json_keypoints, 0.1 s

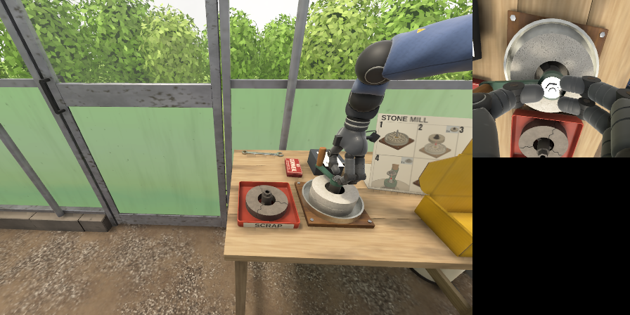R 691 -272 927, -1 -1 -100, -98 -18 1, 18, tips 0 -21 158, 15 20 160, -15 20 160. Base. Head 7 32. Camera 144 5 1332, 84 10 -54, 12 -99 0
{"arm": {"points": [692.3, -271.2, 1047.2, 710.1, -268.7, 927.0, 672.8, -275.6, 927.4], "thumb": [0.0, -20.8, 158.4], "index": [15.2, 19.6, 160.2], "middle": [-15.2, 19.6, 159.6]}, "base": [0.0, 0.0, 0.000], "head": [0.120, 0.566]}

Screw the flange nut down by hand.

{"arm": {"points": [692.4, -271.4, 1047.6, 707.1, -261.0, 927.5, 675.8, -282.0, 927.7], "thumb": [0.0, -21.2, 159.2], "index": [15.2, 19.2, 159.6], "middle": [-15.2, 20.3, 159.5]}}
